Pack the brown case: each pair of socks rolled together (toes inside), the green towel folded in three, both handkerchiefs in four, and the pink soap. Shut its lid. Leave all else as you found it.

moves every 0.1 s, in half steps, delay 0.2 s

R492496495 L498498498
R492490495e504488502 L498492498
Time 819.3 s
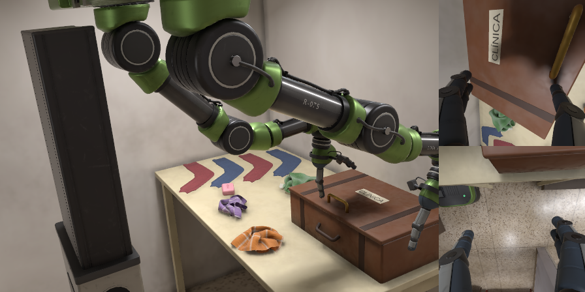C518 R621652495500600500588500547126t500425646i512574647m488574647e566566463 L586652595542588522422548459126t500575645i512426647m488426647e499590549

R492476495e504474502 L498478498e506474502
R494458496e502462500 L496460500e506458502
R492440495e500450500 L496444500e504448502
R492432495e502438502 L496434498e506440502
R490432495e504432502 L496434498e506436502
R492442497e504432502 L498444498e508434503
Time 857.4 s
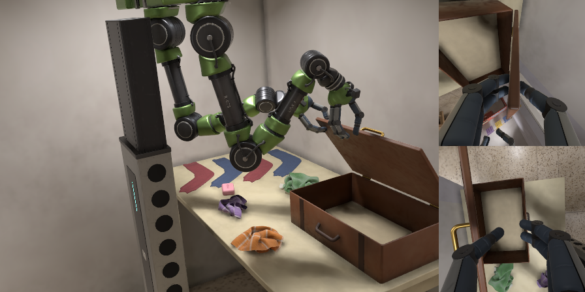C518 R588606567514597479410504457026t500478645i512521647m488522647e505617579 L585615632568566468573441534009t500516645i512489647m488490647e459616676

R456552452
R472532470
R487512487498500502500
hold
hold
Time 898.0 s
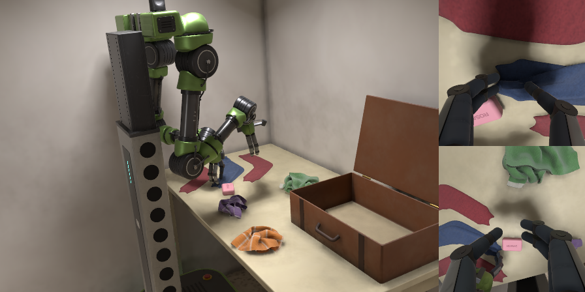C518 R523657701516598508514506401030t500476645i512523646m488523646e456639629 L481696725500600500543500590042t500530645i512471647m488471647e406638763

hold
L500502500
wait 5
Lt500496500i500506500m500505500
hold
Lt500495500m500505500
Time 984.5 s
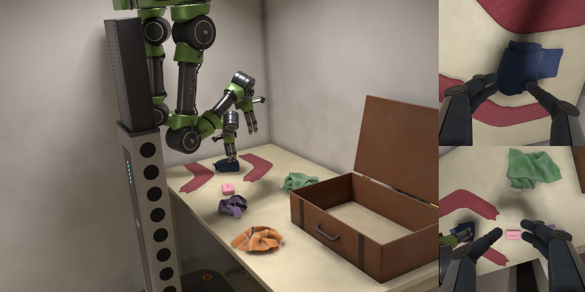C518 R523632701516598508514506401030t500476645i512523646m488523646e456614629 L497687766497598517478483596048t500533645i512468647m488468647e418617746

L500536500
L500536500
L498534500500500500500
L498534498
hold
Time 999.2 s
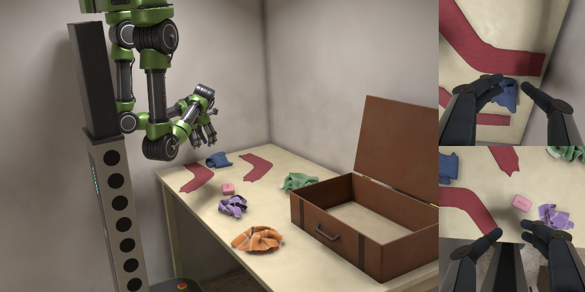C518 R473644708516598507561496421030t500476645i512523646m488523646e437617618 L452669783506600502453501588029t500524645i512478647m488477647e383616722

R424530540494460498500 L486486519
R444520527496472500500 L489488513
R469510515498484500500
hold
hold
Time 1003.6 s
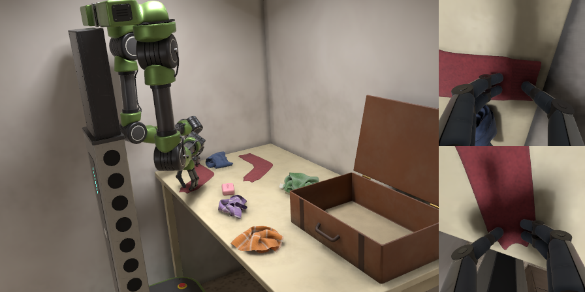C518 R445700720500600500582500443028t500477646i512522646m488522647e443630626 L447700795501600500454500589031t500525645i512477647m488477647e390630724

Ri500495500 L502502494
Rt500506500i500494500m500494500 L503502492t500495500i500505500m500505500
Rt500506500i500494500m500494500 L503502492t500495500i500505500m500505500
Rt500506500i500495500m500494500 L503502490t500495500i500505500m500505500
Rt500506500i500494500m500494500 Lt500495500i500505500m500505500
R500502500t500506500i500495500m500494500 L501502492t500496500i500505500m500505500
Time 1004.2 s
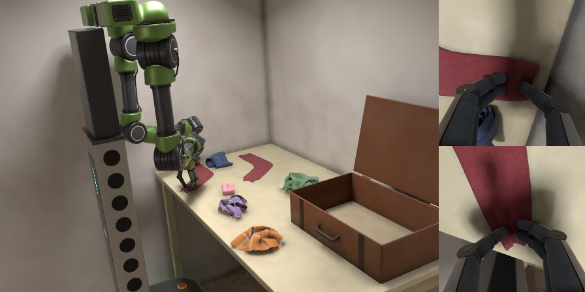C518 R445700720500600500582500443012t500486646i512515647m488514647e443630626 L447700794501600500454500589017t500518645i512484646m488483647e389630724

Rt500506500i500495500m500494500 L501502492t500496500i500505500m500505500
Rt500506500i500494500m500494500 L501502490t500496500i500505500m500505500
Rt500506500i500494500m500494500 L503502490t500496500i500505500m500505500
Rt500502499i500494499m500493499 Lt500496500i500505500m500505500
Ri500493499m500495499 L500502494t500495500i500505500m500505500
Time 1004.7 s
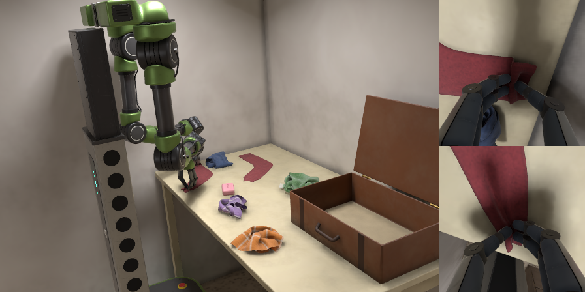C518 R445700720500600501582500443000t500492647i512509647m488507648e443630626 L448700793501600500454500589004t500512645i512491646m488490647e389629724

Ri500493499m500497498 Lt500495500i500505500m500505500
Rt500510496i500495497m500493497 Lt500495500i500505500m500506500
Rt500517493i500491495m500489495 Lt500499499i500506499m500507499
Rt500521490i500488493m500485493 Lt500494498i500505498m500505498
Lt500487494i500510495m500510495
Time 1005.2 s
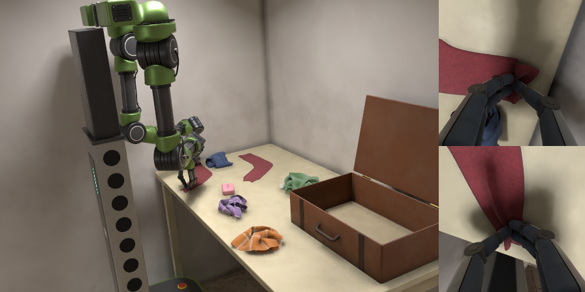C518 R445700720500600501582500443000t500491647i512504647m488505647e443630626 L448699792501600500454500589000t500509647i512495648m488494648e389629724

Lt500481491i500513493m500514493
Rt500517491 Lt500481491i500514493m500514493
hold
R500496500 L498496496
R500486502 L499486492
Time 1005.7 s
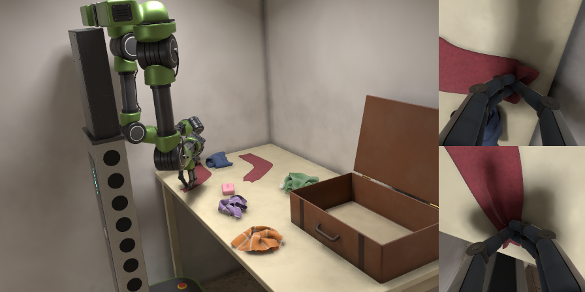C518 R445700720500600501582501443000t500495645i512504646m488505647e443630626 L448700792501600500454500589000t500508646i512496647m488495647e389629724

R500476506 L499476490t500482491
R499468508i500490495 L499470490
R500464506500500498500 L499466490
R502462502 L501462492502500498500
R502460498502500496500 L502460494502500496500
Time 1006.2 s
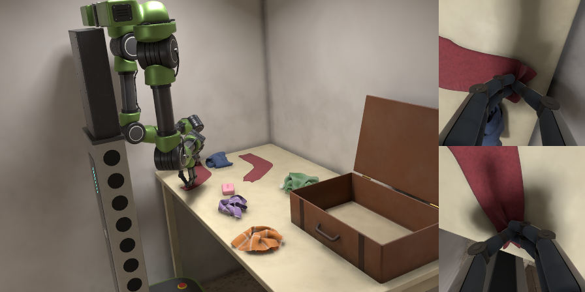C518 R445697721500600500582500443000t500498644i512503646m488503646e443630626 L448697791501600500454500589000t500508646i512496647m488495647e388629723

R504460496502500494500 L504458496502500494500
R504460496502500494500 L504458496502500494500
R504458496502500494500 L504458496502500494500
R504466498 L504466498502500496500
L502478498
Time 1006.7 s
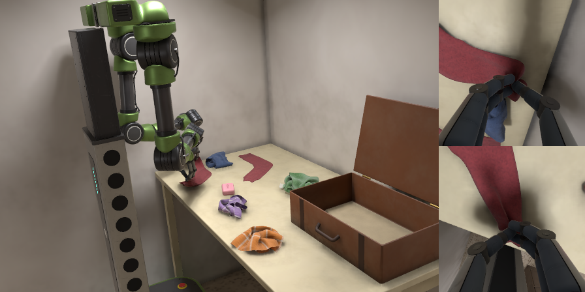C518 R446689721503600502582499443000t500498644i512503646m488503646e443630625 L449689790503600502454500589000t500508646i512496647m488495647e386629722

R500492498500500498500
hold
hold
Rt500502499i500498499m500498498
hold
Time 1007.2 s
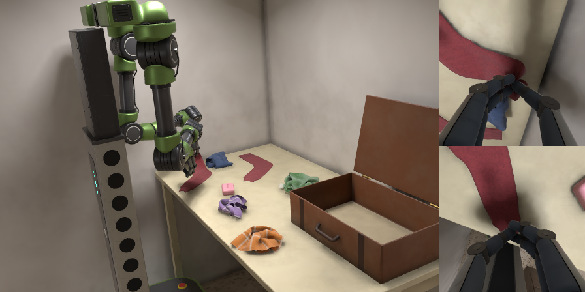C518 R447685721505600502582498443000t500498644i512503646m488503647e443630625 L450685790505600502454500589000t500508646i512496647m488495647e386629722

Rt500503498i500497499m500496498
Rt500506497i500495498m500494498
Rt500502499i500498499m500497499
Rt500500501i500499500m500499499
Rt500500501
Rt500501500
Rt500500499i500499500m500499500
Ri500500499
hold
Rt500501499i500499499m500498499
Rt500502499i500498500m500497499
R500498498
R504478498502500496500 L502478498502500496500
R508452499504500494500m500498499 L508452499504500494500
R510432499505500490500t500502500 L512430499505500490500
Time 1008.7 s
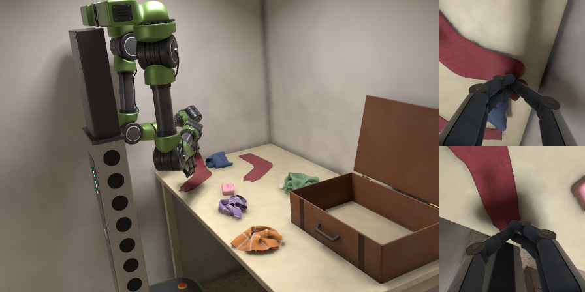C518 R447685721505600502582498443000t500496645i512504646m488504647e443630625 L450685790505600503454500589000t500508646i512496647m488495647e386629722

R512422499505500490500 L512420499505500490500
R514418499505500488500i500499499m500499499 L514418499505500488500
R516418499505500488500t500501500i500500499 L514418499505500488500
R526420500505500488500m500499500 L526420502507500489500
R542422503507500487500i500499500 L542420503507500489500
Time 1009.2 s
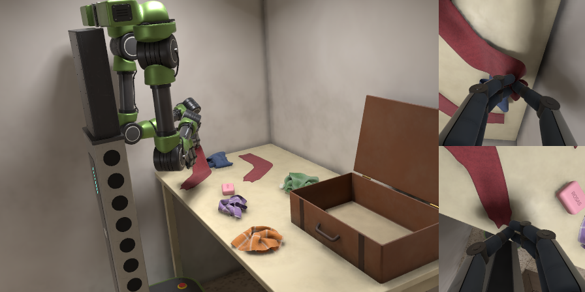C518 R449672721510599506582495443000t500496645i512504646m488504647e443630624 L452672790511599506454500589000t500508646i512496647m488495647e385629722

R554422504507500487500t500501499m500498499 L554422504507500487500
R560424505507500487500i500499500m500498499 L560424505507500487500
R546442504505500490500 L546442504505500488500
R526466500
Ri500499499 L510486499
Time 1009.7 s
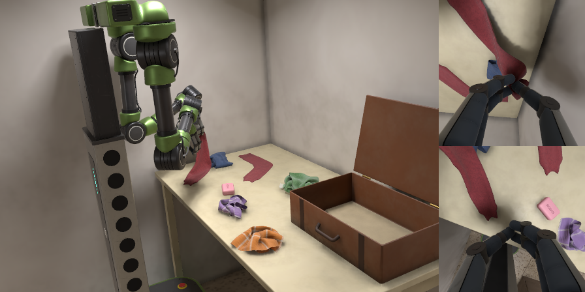C518 R458656722519598511582491443000t500496645i512505646m488504647e443630627 L461656792519598510454500589000t500508646i512496647m488495647e390630726

Rm500498499
hold
Ri500498500 L498498498
Rt500502499 B501500500
B509500500
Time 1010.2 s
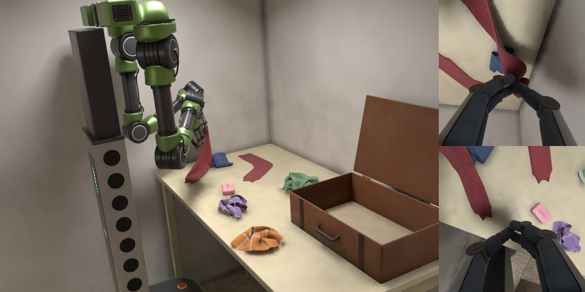C518 R461652722521597511581489443000t500496645i512505646m488504647e443630629 L464652792522597512454500589000t500508646i512496647m488495647e392630727

Ri500499499 B522500500
B536500500
B544500500
B545500500
B539500500
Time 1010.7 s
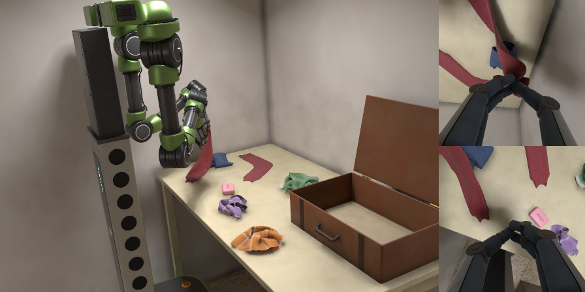C518 R467652725522597512581489443000t500496645i512504646m488504647e451630633 L470651795523597512454500589000t500508646i512496647m488495647e399630731

B526500500
hold
hold
hold
hold
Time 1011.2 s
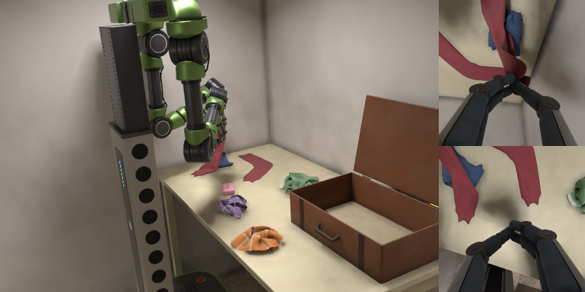C518 R485652734521597511581489443000t500496645i512505646m488504647e466630639 L488653803522597511454500589000t500508646i512496647m488495647e414630737

hold
hold
hold
hold
hold
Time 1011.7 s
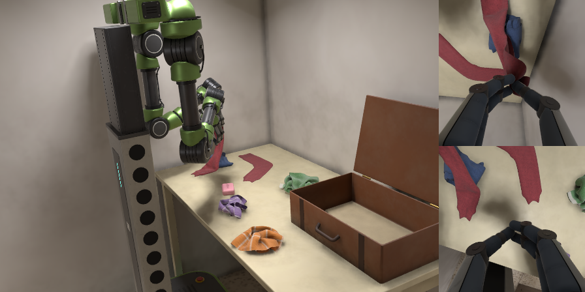C518 R484652733521597511581489443000t500496645i512505646m488504647e466630640 L487652803522597511454500589000t500508646i512496647m488495647e414630738

hold
hold
hold
hold
hold
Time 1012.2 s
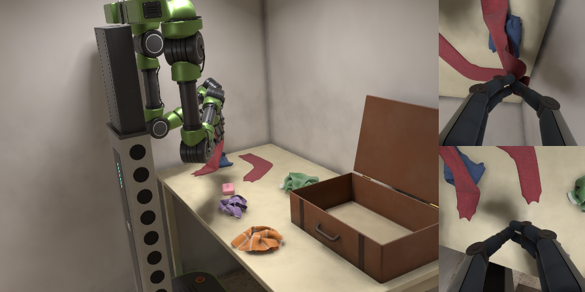C518 R483652733521597512581489443000t500496645i512505646m488504647e466630640 L486652802522597512454500589000t500508646i512496647m488495647e414630738

hold
hold
hold
L498498498
hold
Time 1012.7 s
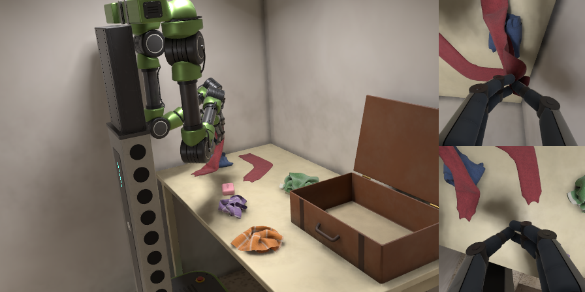C518 R483652733521597511581489443000t500496645i512505646m488504647e466630640 L487652802522597512454500589000t500508646i512496647m488495647e414630738

R510500499 L510498499
R536500501 L536500501
R564500503 L564500503
R584502505 L584502505
R592502506 L594502506
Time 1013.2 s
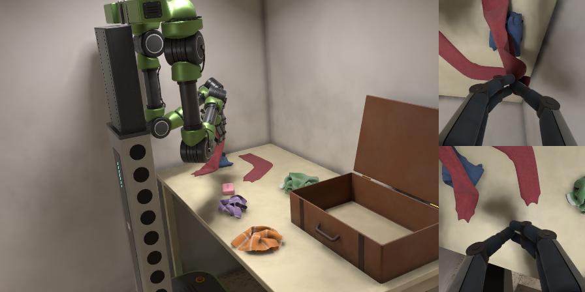C518 R488652733521597512581489443000t500496645i512505646m488504647e466630641 L491652803522597512454500589000t500508646i512496647m488495647e418630740

R594502506 L594500506
R594502504 L594500504500500500500
R592500504 L592500504
R592500504 L592500504
R594500506 L592500504
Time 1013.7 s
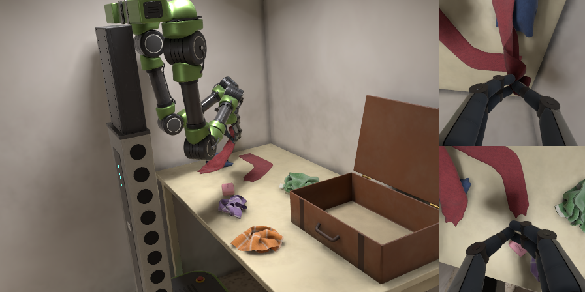C518 R507653735520597511581490443000t500496645i512505646m488504647e471630649 L510653804522597511454500589000t500508646i512496647m488495647e433629747

R594502506 L592500506500500500500
R594502506 L594500506
R590506503 L592504504
R584518501 L586516501500500500500
R580530499498500500500 L578530498498500502500
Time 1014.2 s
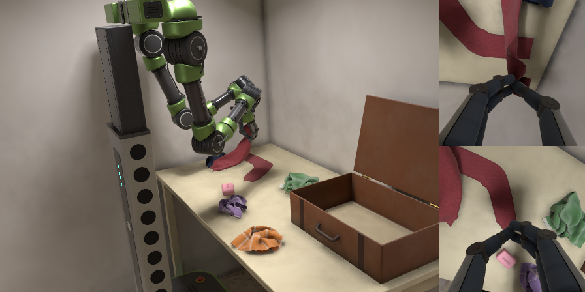C518 R526654737521597511581489443000t500496645i512505646m488504647e479628657 L530654806521597511454500589000t500508646i512496647m488495647e449624753

R577540496498500502500 L575540496
R577542496 L575542496498500502500
R575544496498502502500 L575544496498500502500
R567544495498500502500 L567542495498500504500
R544542498498500504500 L542540497
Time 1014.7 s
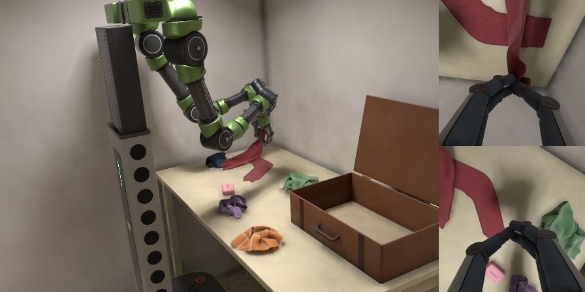C518 R543661737519598510581490443000t500496645i512505646m488504647e487625661 L546662806519598510454500589000t500508646i512496647m488495647e462618756

R520538498 L520536498
R504536498 L504536498500500502500
R492536497500500502500 L494534498
R482536499498500504500t500501499 L482536499498500504500
R472538500 L472536500498500504500
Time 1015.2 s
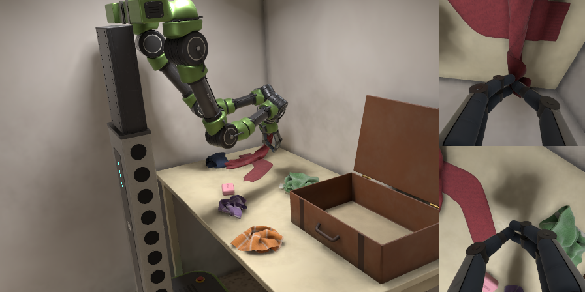C518 R548670736517598509582491443000t500496645i512505646m488504647e490624663 L551670806517598509454500589000t500508646i512496647m488495647e468615757

R464538501498500504500 L466538501498500506500
R462536501498500506500 L462536501498500506500
R462530501498500506500 L460530501498500506500
R462526501498500506500 L460526501
R462524499498500506500 L462524501498500504500
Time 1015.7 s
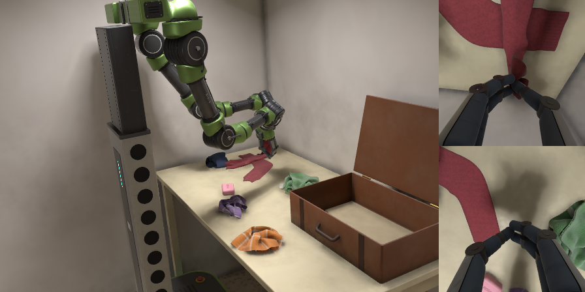C518 R542677737514599507582493443000t500496644i512504646m488504646e487625662 L545677806513599507454500589000t500508646i512496647m488495647e464617757

R464524499498500506500 L464522499498500506500
R464522499498500506500 L464522499498500506500
R464522501498500506500 L464522499498500506500
R464522501498500506500t500503500i500498500m500498499 L464522501498500506500
R464522499 L462522501498500506500
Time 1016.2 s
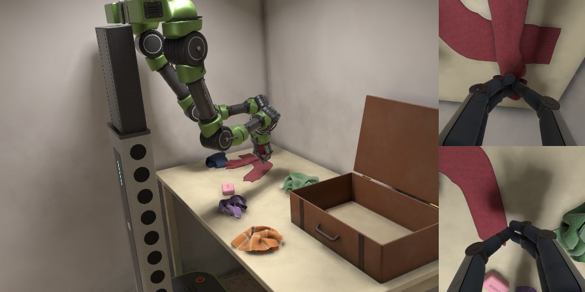C518 R535682737510599505582495443000t500496644i512504646m488504646e484626661 L538682806510599506454500589000t500508646i512496647m488495647e460619756

R462520499498500506500 L464520501498500506500
R462520499498500506500t500501500i500499500m500499500 L464518499498500506500
R464520501498500506500t500499500 L464518499498500506500
R466520501498500506500i500500499m500499500 L464520499498500506500
R466520499 L466520501498500506500
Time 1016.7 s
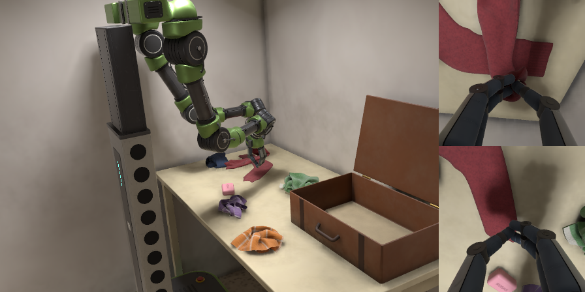C518 R527687737506600503582497443000t500496645i512505647m488504647e482627659 L530687806506600503454500589000t500508646i512496647m488495647e456621756

R466520499498500506500t500501499i500499499 L466522499498500506500
R468522499498500506500t500502499m500498499 L468522499498500506500
R472524498498500506500 L472522502498500506500
R479528492498500506500i500498500 L479526508498500504500
R487530489m500498499 L487530511498500504500
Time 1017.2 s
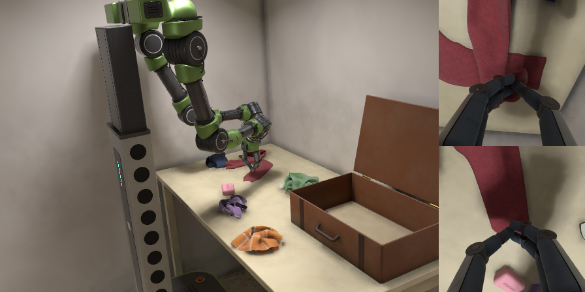C518 R521691737502600501582499443000t500496645i512505646m488504647e480627659 L524692806502600502454499589000t500508646i512496647m488495647e453623755

R495532490 L495532508
R500526494i500499499 L502526502
R500518496 L502516500
R500506498500500500500
L498502498
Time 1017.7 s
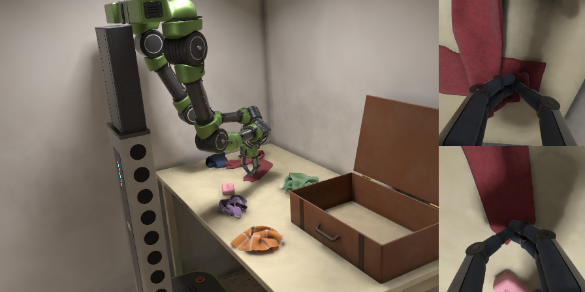C518 R520697736500600500582500443000t500496645i512504646m488504647e480627659 L523697808500600500454500589000t500508646i512496647m488495647e454622757

hold
hold
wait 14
R500478498i500499500
R500456500t500488505i500513505m500512504
R500438500t500458508i500532507m500540507
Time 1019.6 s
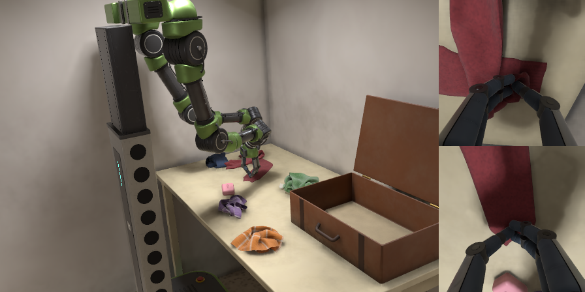C518 R520698735500600500582500443000t500496645i512504646m488504647e481627659 L523697808500600501454500589000t500508646i512496647m488496647e454622757

R500432496500502500500t500437502i500556503m500556503
R515432487502514498500t500446496i500555497m500553497
R530434476502526496500t500467492i500539493m500537493
R543436467504534496500t500486495
R547438464504538496500
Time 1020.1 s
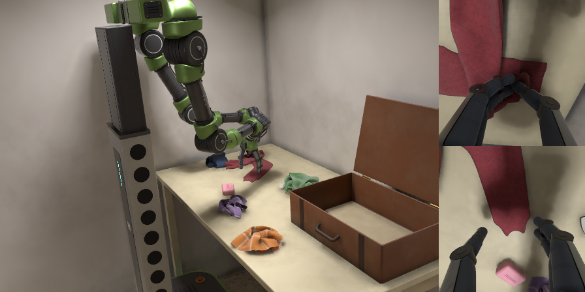C518 R521685735501600501580500440110t500434649i512562651m488561651e479628656 L523697808500600500454500589000t500508646i512496647m488496647e454622757

R549438464504540494500
R549438464504542494500
R547438464504540494500
R549438464504540494500
R549438464504540494500
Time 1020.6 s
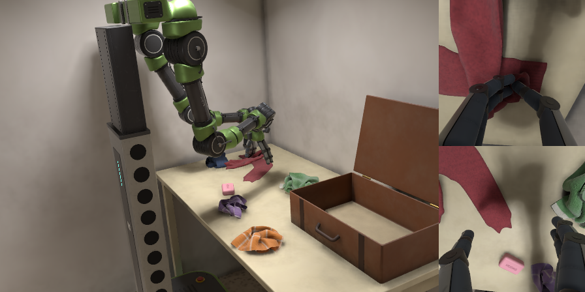C518 R530674729504600503564500423126t500425646i512573647m488574647e478629653 L523697808500600501454500589000t500508646i512496647m488496647e454622757

R549440466504542494500
R547446468504542496500
R545454472502540498500
R544460476502540500500
R546462476502540502500
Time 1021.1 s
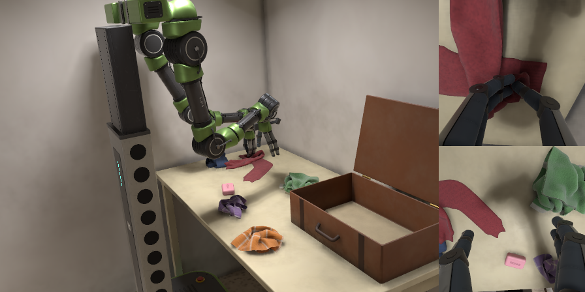C518 R541661721509600505536501407126t500425646i512574647m488574647e478629650 L523697808500600501454500589000t500508646i512496647m488496647e454622757

R546464478502540502500
R546464476502542502500
R544464478502542502500
R544462476502540504500
R544462478504540504500
